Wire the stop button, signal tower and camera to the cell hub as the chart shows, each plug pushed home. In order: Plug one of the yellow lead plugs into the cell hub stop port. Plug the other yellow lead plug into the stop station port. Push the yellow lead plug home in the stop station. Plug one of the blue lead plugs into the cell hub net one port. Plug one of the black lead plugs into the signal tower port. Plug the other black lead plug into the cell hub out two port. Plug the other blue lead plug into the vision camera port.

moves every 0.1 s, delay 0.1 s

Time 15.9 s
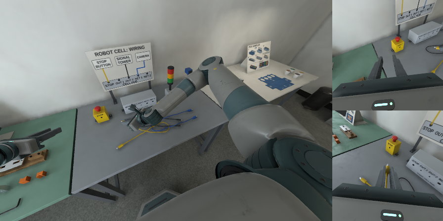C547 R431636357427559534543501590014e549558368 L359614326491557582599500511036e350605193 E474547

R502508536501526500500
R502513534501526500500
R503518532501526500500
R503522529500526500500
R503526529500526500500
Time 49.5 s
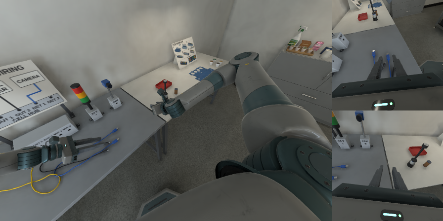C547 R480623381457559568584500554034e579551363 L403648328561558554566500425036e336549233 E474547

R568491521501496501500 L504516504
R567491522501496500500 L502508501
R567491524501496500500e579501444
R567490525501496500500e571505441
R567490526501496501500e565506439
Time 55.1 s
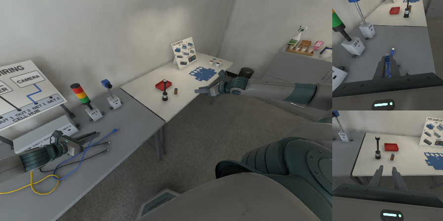C547 R550614408449557564578500562034e644553307 L389645340527559576595500467015e335564223 E474547

L461485497501473500500
L460486495500473500500
L461487492500473501500
L462488489500474501500
L463491485501474501500
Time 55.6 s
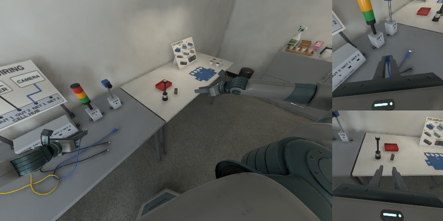C547 R550614408449557564578500562034e644553307 L373639339497559581600500504015e335568216 E474547

L463495482501474500500
L464502482501474500500
L465509484500474500500
L467517487500474501500
L468522489500473501500
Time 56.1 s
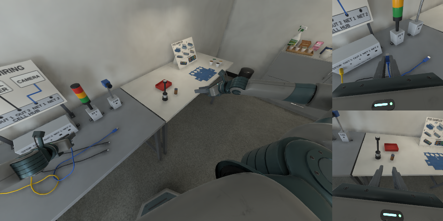C547 R550614408449557564578500562034e644553307 L359638333469558575592500539015e335572215 E474547

L468527492500473501500
L465528496500474500500
L459528505500479500500e509516527
L454525514500485500500
L459517518
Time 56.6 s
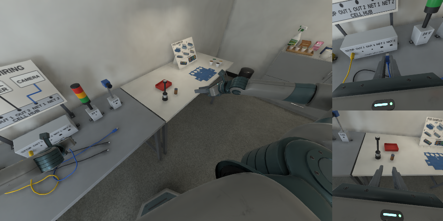C547 R550614408449557564578500562034e644553307 L345648330445558559573500568015e338580223 E474547

L469508517
L483502512500499500500
hold
hold
hold
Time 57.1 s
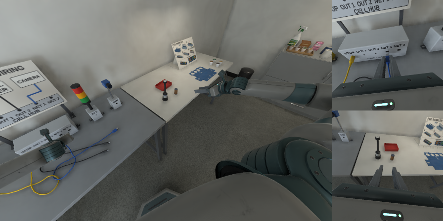C547 R551614408449557564578500562034e644553307 L333653337440558555568500574015e340581228 E474547

L499499499
hold
L499499500
L498499501
L497499503
L496499504
L495499505
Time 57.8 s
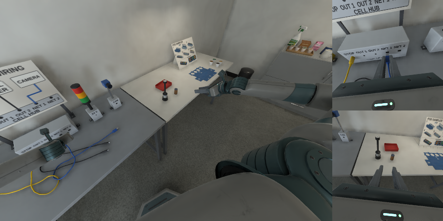C547 R551614408449557564578500562034e644553307 L332653337440558555568500574015e340581229 E474547

L494499505
L493499505
L493499505
L492499506
L491499507
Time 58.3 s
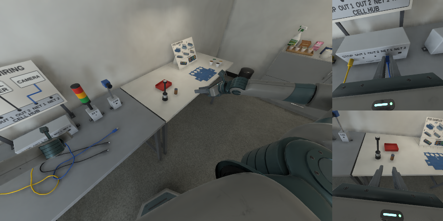C547 R550614408449557564578500562034e644553307 L330653339440559555568500574015e340581230 E474547

L490499508
L489499509
L488499509
hold
L492499504
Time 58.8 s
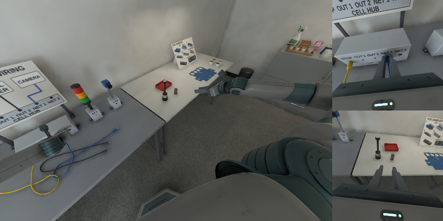C547 R550614408449557564578500562034e643553308 L328653342441560554568500574015e340581232 E474547

L495499502
L497499500
L498499499
L499499499
L499499499
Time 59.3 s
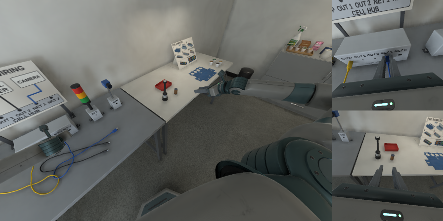C547 R550615408449557564578500562034e644553308 L328653341440559554568500574015e340581231 E474547

hold
hold
hold
Le498490505
Le497482510
Le497477515
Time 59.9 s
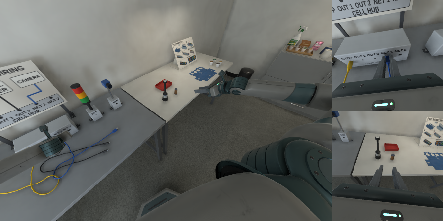C547 R550614408449557564578500562034e644553307 L329653341440559555568500574015e340581231 E474547

Le498476517
Le499476518
Le499474517
Le500473518
Le502474521
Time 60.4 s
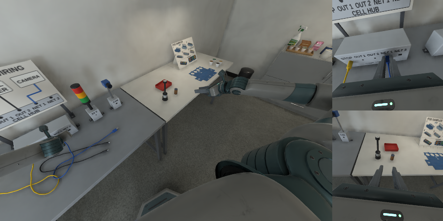C547 R550614408449557564578500562034e644553307 L328653341440559555568500574015e339571237 E474547

hold
hold
hold
hold
L499499499500500500517
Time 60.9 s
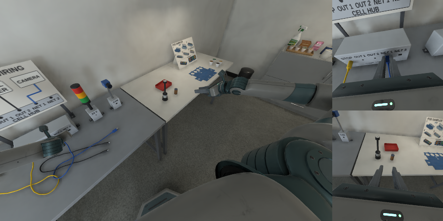C547 R550614408449557564578500562034e644553307 L328653341440559555568500574015e339564241 E474547

hold
hold
L504494496
L510485491
L518477487501505500500
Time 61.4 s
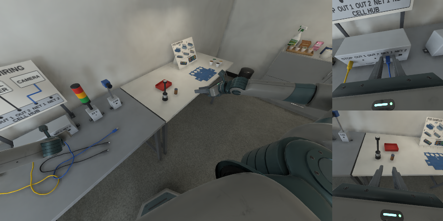C547 R551614408449557564578500562034e644553307 L329653341440559555568500574032e339564241 E474547

L525473485500511500500e491482477
L527475486500518500500e490481470
L526480490500523500500e490482466
L523486493500525500500e492486467
L521491495500526500500e493491466
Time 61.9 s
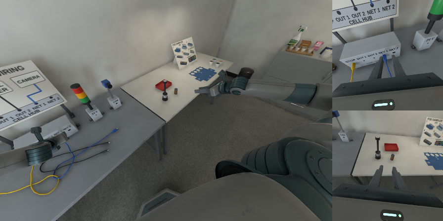C547 R551614408449557564578500562034e644553307 L338643336452559565581500559032e336558232 E474547

L521492496500526500500e494498463
L521493495500526500500e495500463
L522493496500526500500
L522494496500526500500
L522496497500526500500
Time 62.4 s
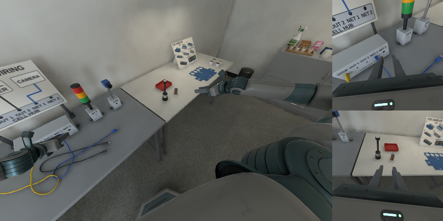C547 R551614408449557564578500562034e644553307 L347641335477559578596501527032e333555218 E474547

L523497497500525500500
L523498497500525499500
L523498497500525499500
L523499496500526499500
L523500497500526500500
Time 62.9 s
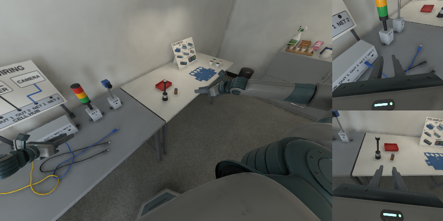C547 R550614408449557564578500562034e644553307 L356640334506559581600501492032e333552212 E474547

L523500497500526500500
L523502497500526500500
L522502497500525500500
L522503497500525500500
L522504497500525500500
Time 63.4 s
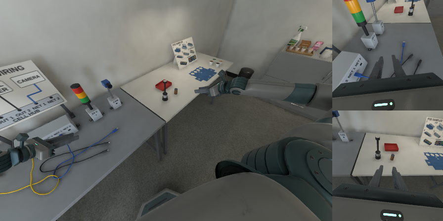C547 R551614408449557564578500562034e644553307 L365641333534559573591501458032e333549216 E474547

L522504497500526500500
L521505497499526500500e504510526
L520505497499526500500e505510529
Re499501501 L520507497499525500500
L519507497500525500500
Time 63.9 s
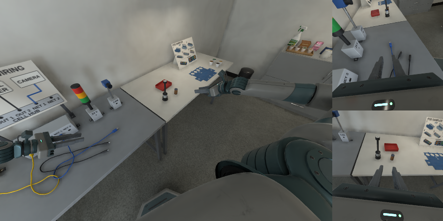C547 R551615408449557564578500562034e644553307 L374643332557559556570501429032e334552224 E474547

L519509497500525500500
L518508497500525500500
L519512497500525500500
L521517496500523500500
L521521497500518500500e514518536
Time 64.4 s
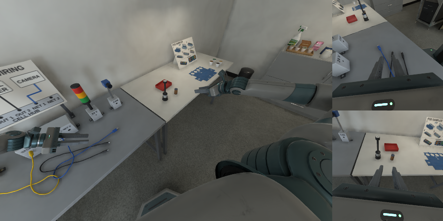C547 R551614408449557564578500562034e644554307 L381647332573559533541500409032e338556238 E474547

L518522497500511500500e511516525
L512518497e507512515
Le504506508
hold
hold
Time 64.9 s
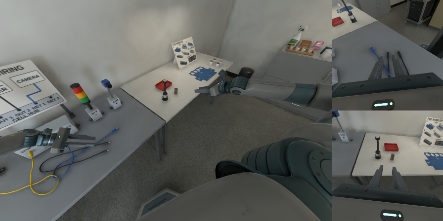C547 R551614407449557564578500562034e644554307 L387654331577559523529500404032e341562247 E474547

hold
L501500500500500500497
L504501500500500500497
L508502501500501500500
L515504503500502500500
L521507505500503500500
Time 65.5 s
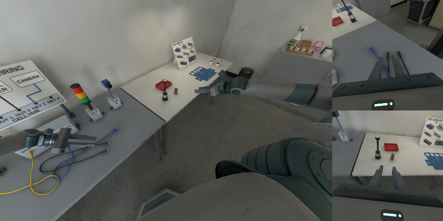C547 R551614408449557564578500562034e644554307 L388655331577559523529500404032e342562248 E474547

L526510507500504500500
L526513507500504500500
L522516505
L516518503
L509516501
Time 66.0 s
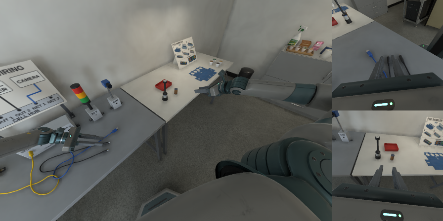C547 R551614407449557564578500562034e644553307 L397659334578559519524500403029e345566254 E474547

L504513500
hold
hold
hold
L500500499500500500471
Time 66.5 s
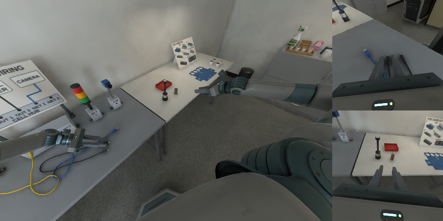C547 R551614407449557564578500562034e644554307 L400664334578559519524500403029e346569256 E474547

hold
hold
hold
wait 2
L499490500
L498480502500498500500e497485500
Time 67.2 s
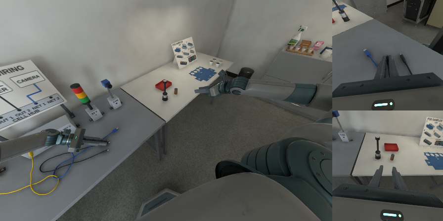C547 R551614408449557564578500562034e644553307 L400664335578559519524500403010e346570256 E474547

L496473507501492500500
L495472511500485499500
L494479513500479499500
L492484513500476499500
L492490514501475500500
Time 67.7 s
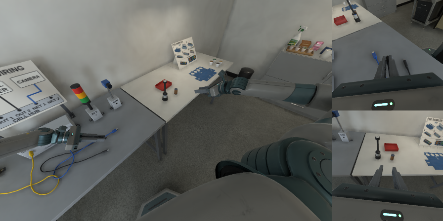C547 R551615407449557564578500562034e644554307 L398656338574559531539500408010e343563251 E474547

L492492514501475500500
L492494514500475500500
L492495514500475500500
L493496514500475500500
L492497514500475500500
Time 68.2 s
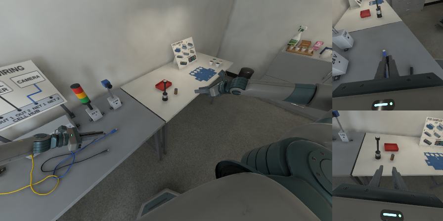C547 R551615408449557564578500562034e644554307 L395653345559559555568500427010e339561243 E474547

L492498514501475500500
L492498514501475500500
L492498514500475500500
L491498514500475500500
L491498515500475500500e503512505
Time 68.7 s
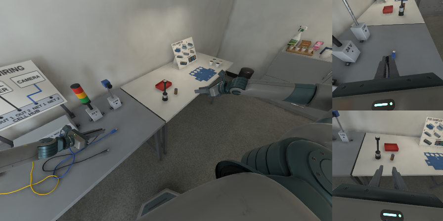C547 R551615408449557564578500562034e644554307 L392653351536559572589500455010e339562240 E474547

L492499514500475500500e505518507
L492500513500475500500e506518510
L492499513500475500500
L491499513501475500500
L492499514501475500500
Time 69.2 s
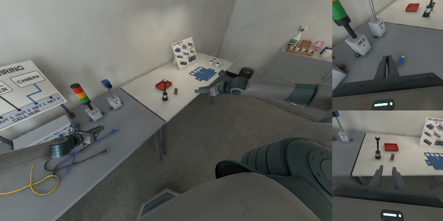C547 R551614408449557564578500562034e644553307 L388652357510559580599500488010e340566243 E474547

L492500513500475500500
L492499514500475500500
L492499513500475501500
L492500513500475501500
L492500513500475501500
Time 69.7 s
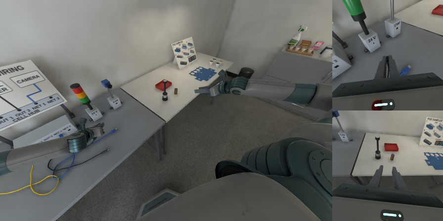C547 R551614408449557564578500562034e644553307 L385652363482559579597500522010e345573253 E474547

L491500513500475500500
L491499513501475500500
L491500512500475500500
L490500512500475500500
L488500514500475500500
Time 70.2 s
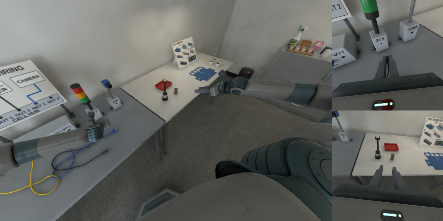C547 R550614407449557564578500562034e644553307 L382653368457560568584500554010e355579265 E474547

L481499520500479500500
L476500525500484501500
L474499524500490501500
L478499520
L485498511
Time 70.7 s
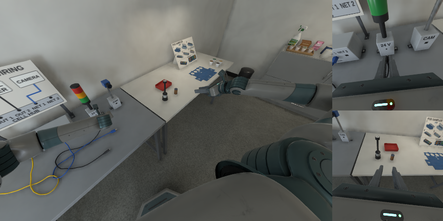C547 R550614407449557564578500562034e644553306 L373653377441559555568500573010e365582276 E474547

L493498505
hold
hold
hold
hold
hold
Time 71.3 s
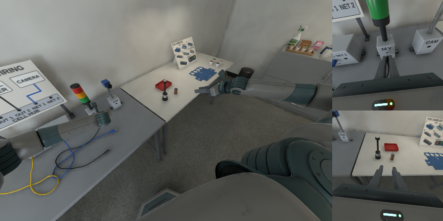C547 R550614407449557564578500562034e644554307 L371653380441559555568500574010e366581278 E474547

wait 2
L498500500
L496500501
L495500503e502497503
L494499503
L494499504
L493499505
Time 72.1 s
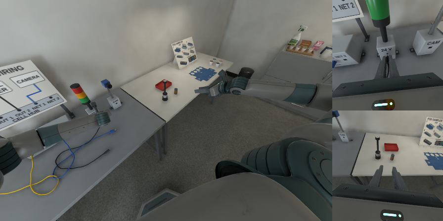C547 R550614407449557564578500562034e644554307 L369653381441559554568500574010e366581278 E474547

L492498506
L492498506
L491498506
L490498507
L489498507
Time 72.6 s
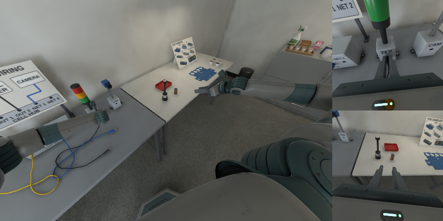C547 R550614408449557564578500562034e644554307 L367653383441560554568500573011e366581279 E474547

L489498508
hold
hold
L494498503
L497498500
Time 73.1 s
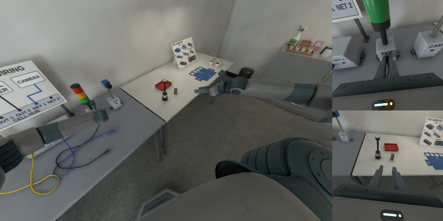C547 R550614408449557564578500562034e643553308 L366653384441561554568501574011e366580280 E474547

L498498499
L500498498
L500498498
hold
L500498498
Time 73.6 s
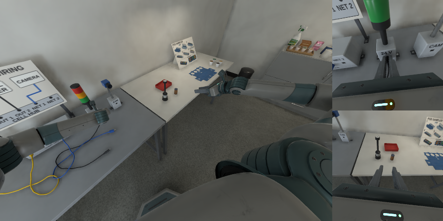C547 R550614407449557564578500562034e644553307 L367653383441560554568500574011e366581279 E474547

hold
hold
L500498498501500500517
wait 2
L499500499
L502496496500500500504
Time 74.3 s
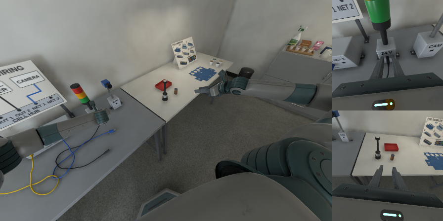C547 R550614407449557564578500562034e644554307 L367653383441559555568500573028e366581278 E474547

L508488490
L517479479500503500500
L526473466500508500500
L531473458500514500500
L531478455500519500500
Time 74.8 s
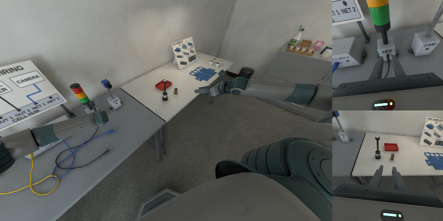C547 R550614407449557564578500562034e644553306 L372648378442559557570500571032e363578276 E474547

L528483456499522500500e468483463
L526487457499524500500e468484459
L525491457499525500500e470484458
L524493457500526500500e471486454
L523494457500526500500
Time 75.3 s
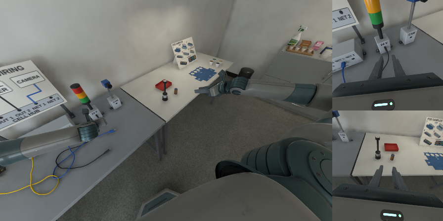C547 R550614407449557564578500562034e644553307 L383641361461559570588500548032e350572261 E474547

L522496457500526500500
L520497458499526500500
L518499459499526500500
L516499460499526499500
L514501461500526499500
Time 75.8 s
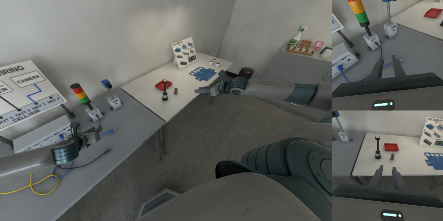C547 R550614408449557564578500562034e644554307 L392640345487560579599501515032e340567241 E474547

L512502463500526499500
L510503465500526500500
L507504468500526500500
L505505469499526500500
L503506472499526499500
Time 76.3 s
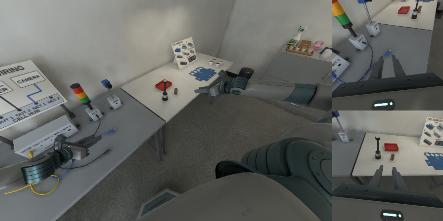C547 R550614408449557564578500562034e644553307 L397641331516560578598501479032e334561223 E474547

L502507474499526499500
L500509476500525500500
L499510478500525500500
L499514479500524500500
L498520479499523500500
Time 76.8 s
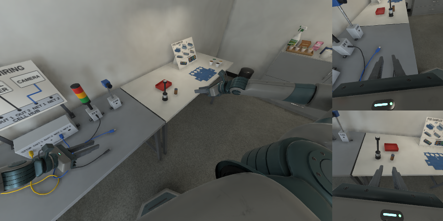C547 R550614408449557564578500562034e644553307 L397644321542560568584501446032e333553217 E474547

L498525479499519500500
L499526481
L500521485
L501512491
hold
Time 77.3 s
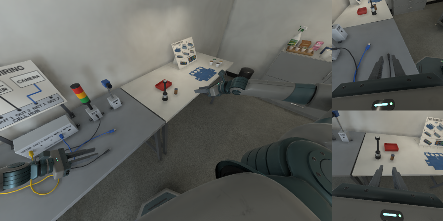C547 R551614408449557564578500562034e644553307 L397653313557560556570500428032e334554219 E474547

hold
hold
hold
L502501502
L505502505500500500496
L510505510
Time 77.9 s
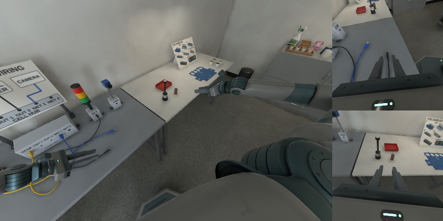C547 R550614408449557564578500562034e644553307 L397655313557561556570500428032e334555219 E474547

L514508514500499500500
L518511517
L519513518
L516515515500499500500
L512516511
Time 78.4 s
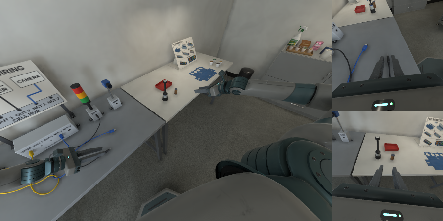C547 R550614408449557564578500562034e644553307 L403659319557561556570500429028e335560225 E474547

L506515506
L503512502
hold
L500503499
hold
